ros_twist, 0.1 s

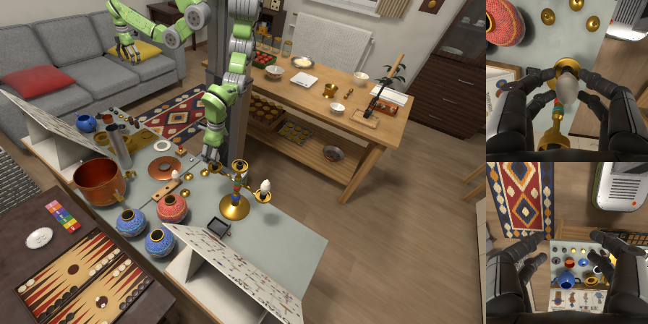R 185 -482 281, 0 0 -100, -8 100 0, 65, tips 18 -40 146, 18 40 146, -18 40 146, -18 -40 146. L 451 359 247, 0 -1 -100, -98 -18 0, 31, tips 19 23 147, 18 -24 147, -18 -24 146, -18 24 146. Base. Camera 939 749 883, -61 -33 -72, -56 82 10

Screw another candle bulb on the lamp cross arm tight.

right_twist: {linear: {x: 0.000, y: 0.000, z: 0.000}, angular: {x: 0.00, y: 0.00, z: 0.00}}
right_gripper: {position: 0.065}
right_thumb: {thumb_x: 0.000, thumb_y: 0.000, thumb_z: 0.000}
right_index: {index_x: 0.000, index_y: 0.000, index_z: 0.000}
right_middle: {middle_x: 0.000, middle_y: 0.000, middle_z: 0.000}
right_ring: {ring_x: 0.000, ring_y: 0.000, ring_z: 0.000}
left_twist: {linear: {x: 0.002, y: 0.002, z: -0.006}, angular: {x: -0.03, y: 0.01, z: 2.13}}
left_gripper: {position: 0.031}
left_thumb: {thumb_x: 0.000, thumb_y: 0.000, thumb_z: 0.000}
left_index: {index_x: 0.000, index_y: 0.000, index_z: 0.000}
left_middle: {middle_x: 0.000, middle_y: 0.000, middle_z: 0.000}
left_ring: {ring_x: 0.000, ring_y: 0.000, ring_z: 0.000}
cmd_vel: {linear: {x: 0.000, y: 0.000}, angular: {z: 0.00}}
